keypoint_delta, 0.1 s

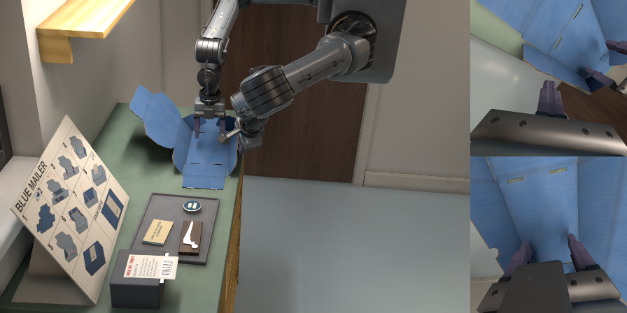R -54 944 1710, 0 100 0, -100 0 4, 70. L 55 918 1577, -9 85 52, -36 -52 78, 0. Base. Camera 993, 2 51 86, 100 -3 0

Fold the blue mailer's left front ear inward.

R501527496499501498499499498 L490533474519481524510486524 B500500500
